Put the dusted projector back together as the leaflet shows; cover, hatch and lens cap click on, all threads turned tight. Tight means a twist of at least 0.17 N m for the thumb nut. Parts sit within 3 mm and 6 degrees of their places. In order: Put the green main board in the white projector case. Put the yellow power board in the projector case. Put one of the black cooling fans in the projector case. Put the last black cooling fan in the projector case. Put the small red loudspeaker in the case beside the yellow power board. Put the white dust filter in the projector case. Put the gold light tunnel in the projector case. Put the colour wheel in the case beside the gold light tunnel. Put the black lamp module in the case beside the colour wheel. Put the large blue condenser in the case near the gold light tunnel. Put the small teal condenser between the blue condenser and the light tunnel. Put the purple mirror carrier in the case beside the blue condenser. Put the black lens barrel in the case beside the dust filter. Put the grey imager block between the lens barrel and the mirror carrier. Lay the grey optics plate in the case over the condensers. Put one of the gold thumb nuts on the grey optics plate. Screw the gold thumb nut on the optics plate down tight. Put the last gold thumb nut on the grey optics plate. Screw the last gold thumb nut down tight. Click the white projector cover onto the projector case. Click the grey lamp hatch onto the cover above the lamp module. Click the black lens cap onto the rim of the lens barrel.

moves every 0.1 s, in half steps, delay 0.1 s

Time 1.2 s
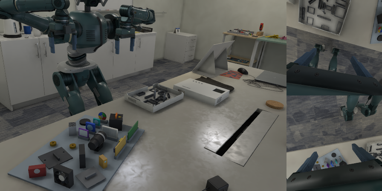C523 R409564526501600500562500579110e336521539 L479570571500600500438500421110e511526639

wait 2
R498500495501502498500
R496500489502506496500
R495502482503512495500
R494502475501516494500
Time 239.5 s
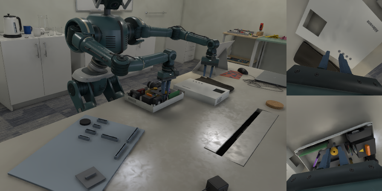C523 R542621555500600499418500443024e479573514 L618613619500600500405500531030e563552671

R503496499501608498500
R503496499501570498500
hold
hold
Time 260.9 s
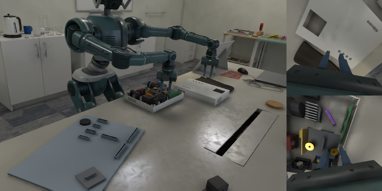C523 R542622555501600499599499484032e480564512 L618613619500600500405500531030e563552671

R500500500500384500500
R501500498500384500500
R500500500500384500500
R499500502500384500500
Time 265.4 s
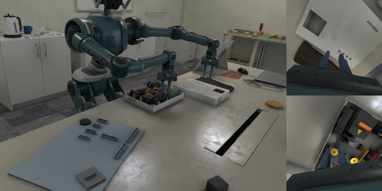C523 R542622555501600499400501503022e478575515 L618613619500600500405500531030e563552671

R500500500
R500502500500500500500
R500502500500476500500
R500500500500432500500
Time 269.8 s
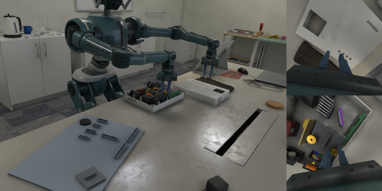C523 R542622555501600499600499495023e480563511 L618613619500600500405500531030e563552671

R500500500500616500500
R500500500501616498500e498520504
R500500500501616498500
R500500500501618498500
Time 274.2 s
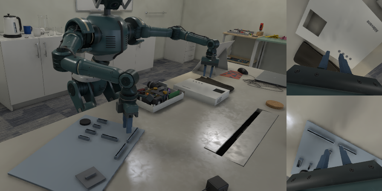C523 R491621446500600500536499407033e422561478 L618613619500600500405500531030e563552671

R387506434
R384506441
R383506447
R381506453
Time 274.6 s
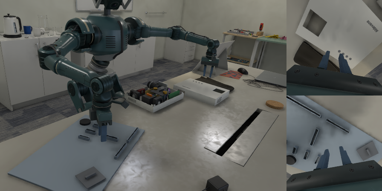C523 R467622432500600500536500407033e408560479 L618613619500600500405500531030e563552671

R382506460499500502496
R397506469
R421504476500500500496
R456502486500500500496
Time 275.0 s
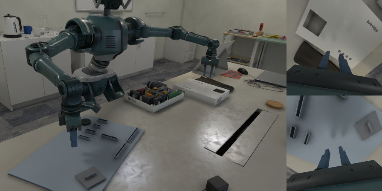C523 R444624423500600500536500407029e396558481 L618613619500600500405500531030e563552671

R483500494
R500500500500500500496
hold
hold
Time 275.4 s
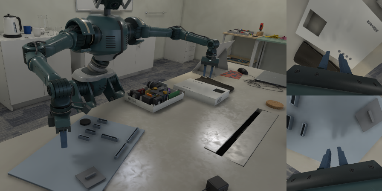C523 R438624422500600500536500407021e394558482 L618613619500600500405500531030e563552671

hold
B500501498
B499505493
B498512485
B497519477
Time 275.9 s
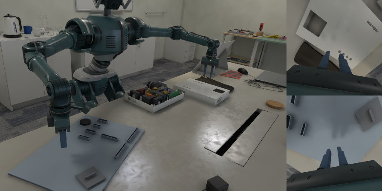C523 R437624422500600500535500407021e393558483 L618613618500600500405500532030e564552671

B496524470
B496528465
B495532460
B495535456
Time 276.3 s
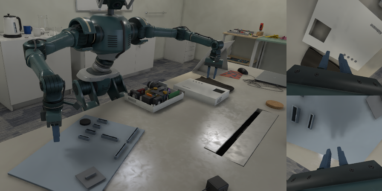C523 R427624431500600500528500404021e388558495 L623613612500600500408500539030e574552669

B495537453
B495538452
B495537454
B496534457
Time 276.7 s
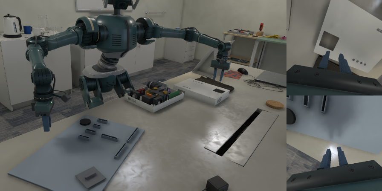C523 R412624448500600500515500401021e382558517 L631613601500600500414500551030e590552664

B496531460
B496528465
R500500500 B496523470
B497517478
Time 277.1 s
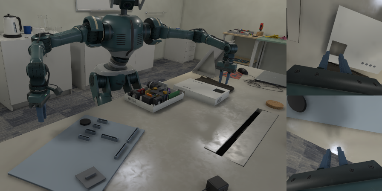C523 R401624464500600500503500400021e380558536 L637613590500600500421500561030e603552658

B498511486
B499505494
hold
hold
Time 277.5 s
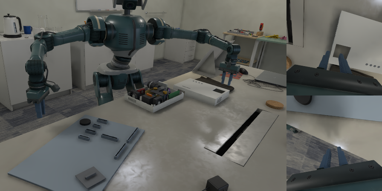C523 R398624471500600500498500400021e379558544 L638613586500600500424500565030e608552655

hold
hold
L499500493500502500500
L496500485
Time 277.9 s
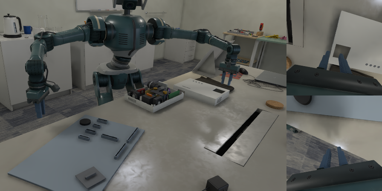C523 R398624471500600500498500400021e379558543 L638613586500600500424500564030e608552655

L496500485500502500500
hold
hold
hold
L502524501
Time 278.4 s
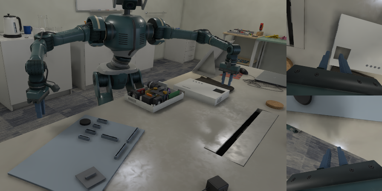C523 R398624471500600500498500400021e379558543 L638613584500600500424500565030e608552653

L501550503
L501564503502502501500
L499560502
L500560500
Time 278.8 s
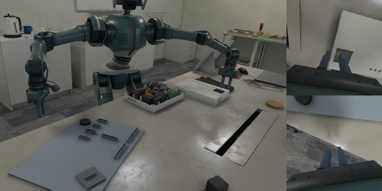C523 R398624471500600500498500400021e379558543 L638621584500600500425500566030e608555652

L500558500
L500538500
hold
L500500500
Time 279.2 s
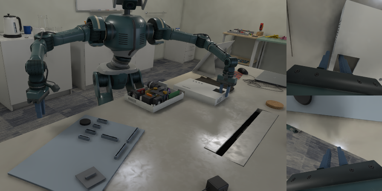C523 R398624471500600500498500400021e379558543 L638632584500600501425499566030e607559651

L500500500501500498470
hold
hold
hold
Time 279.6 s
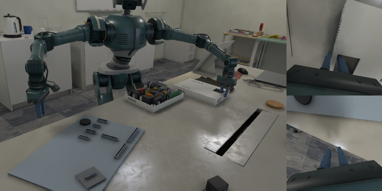C523 R398624471500600500498500400021e379558543 L638632584501600501425500566015e607559651

hold
hold
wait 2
L500452500
L500404500
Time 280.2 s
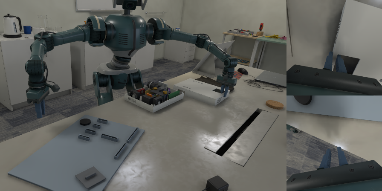C523 R398624471500600500498500400021e379558543 L638632584501600501425500566012e607559651

L498376495e505458504
L496388485501504503500e503458488
L495424449501522503500
L490462413499540502500
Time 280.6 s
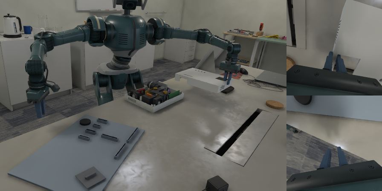C523 R398624471500600500498500400021e379558543 L638608582501600500427501568012e608552652

L483488390499550502500
L477496390501550503500
L471500396502550501500
L466500402500552500500
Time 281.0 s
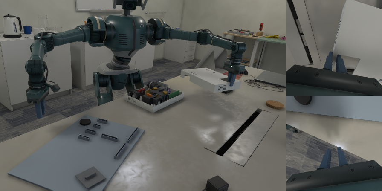C523 R398624471500600500498500400021e379558543 L634606560500600499455501589012e604550632

L458500410500552500500
L452500418502550501500
L445500428502550501500
L440500439502550501500
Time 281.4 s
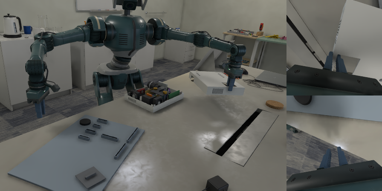C523 R398624471500600500498500400021e379558543 L626606541500600499492501600012e595551612

L433500449503550499500
L427498457503552499500e473494468
L422498468504550500500e483490483
L418498477504550500500
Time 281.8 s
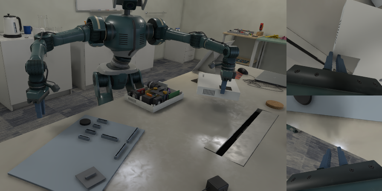C523 R398624471500600500498500400021e379558543 L612606531500600498530502595012e588551603

L414498486504550500500
L410496495504552502500
L409498506502550501500
L405498513503550499500
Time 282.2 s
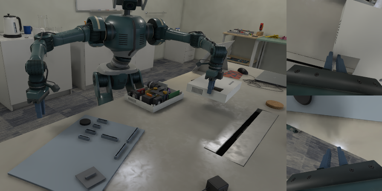C523 R398624471500600500498500400021e379559543 L593606528499600500563501578012e588550603

L407498520503550499500
L406498527503552499500
L407498534503550499500e509494513
L409498539503550499500
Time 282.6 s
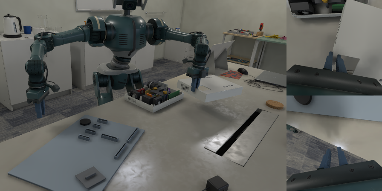C523 R398624471500600500498500400021e379559543 L573606532499600499587501549012e590551606

L411498544503550499500
L414498546503550499500
L429498542503544499500
L449498533503532499500
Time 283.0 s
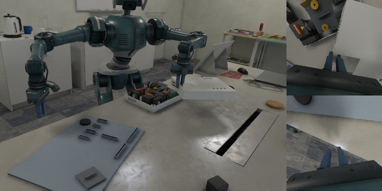C523 R398624471500600500498500400021e379559543 L555606541499600500599501515012e591551608

L471500520501518498500
hold
L500498500
hold
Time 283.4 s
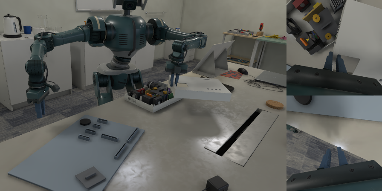C523 R398624471500600500498500400021e379559543 L550606544498600500600502503012e592552608

L502498501500500496500
B500498502
B500495505
B499492509
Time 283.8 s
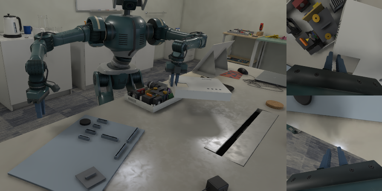C523 R398624471500600500499500400021e379559543 L550606545499600500600501504012e591552608

L500498500500500496500 B499489512
L500496500 B499485515
B499482519
B498479522
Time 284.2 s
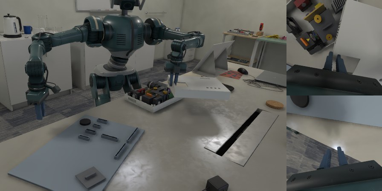C523 R400624466500600500502500400021e378559538 L549606545500600500600500507012e588551610

B498477525
B498474528
B498471531
B498469534
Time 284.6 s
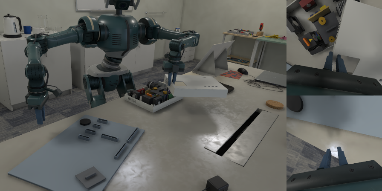C523 R404624457500600500510500401021e377559528 L546606547499600500599501515012e581551614

B498467535
B498465537
B497463539
B497462541
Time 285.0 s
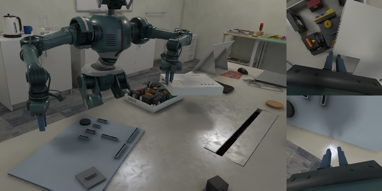C523 R411624444500600500521500402021e376559513 L543606549500600500597501525012e571551620

B498461542
B498460543
B498459544
B497459544
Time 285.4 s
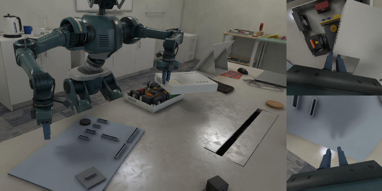C523 R420624431500600500533500405021e378559495 L539606551500600500593501537012e558551625

B498459544
B498459544
B498460544
B497461542
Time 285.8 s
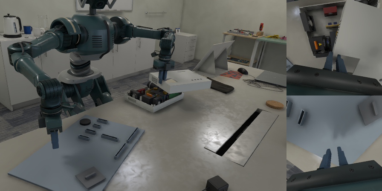C523 R432624418500600500544500410021e382559476 L534606553500600500587500549012e544551628

B497462541
B498463540
B498464539
B498466536
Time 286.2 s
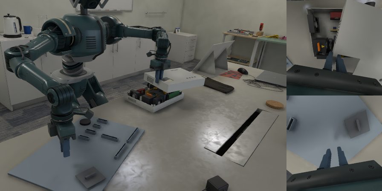C523 R444624408500600500555500416021e388559460 L529606554500600500581500559012e530551630

B498468534
B498470532
B498473529
B498476526
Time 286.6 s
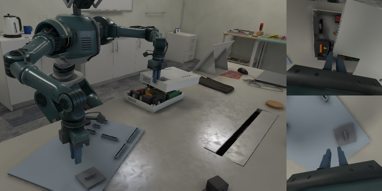C523 R455624401500600500563500422021e394559446 L526606554500600500575500566012e518551630

B498479523
B498481520
B499484517
B499488513
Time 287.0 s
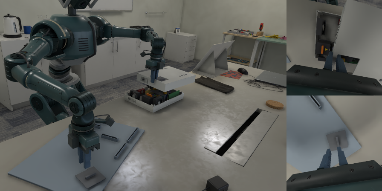C523 R463624397500600500568500426021e399559437 L523606554500600500570500571012e510551629

B499492510
B499495506
hold
hold
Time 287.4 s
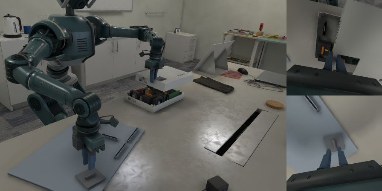C523 R466624395500600500569500428021e402559434 L522606555500600500568500573012e507551629

hold
hold
hold
L501504503
L502510505
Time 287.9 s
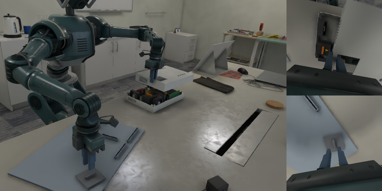C523 R466624395500600500569500428021e402559434 L522606555500600500568500573012e507551629

L502510505
hold
hold
hold
L482498478503498499500
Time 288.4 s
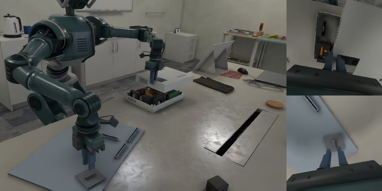C523 R466624395500600500569500428021e402559433 L522608555500600500568500573012e507552630

L461498455
L451500444504498497500
L455500446502500496500
L454502447
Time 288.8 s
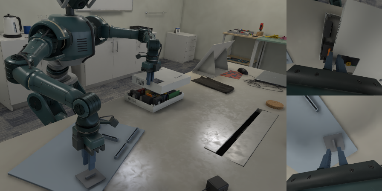C523 R466624395500600500569500428021e402559433 L516608548500600500567500574012e507553623

L458502449501500498500
L473508468
L492516489
L499526502e499508502
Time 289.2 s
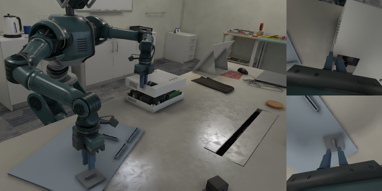C523 R466624395500600500569500428021e402559433 L508609538500600500567500574012e507554614

L501532503e499510502
L502534501e499510497
L502534501e498516499
L500520500e499506497
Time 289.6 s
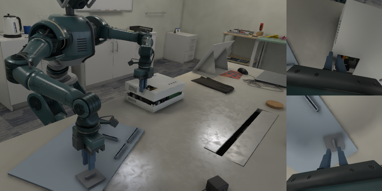C523 R466624395500600500569500428021e402559433 L508616538500600499567501574012e507557614

hold
L500498500504498497500
hold
hold
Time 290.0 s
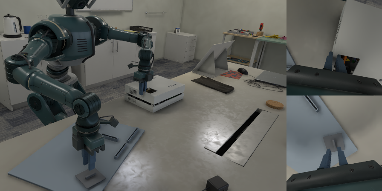C523 R466624395500600500569500428021e402559433 L508618538500600499567500574012e507558614

hold
L502502501
L501506503
L499510502
L500510500
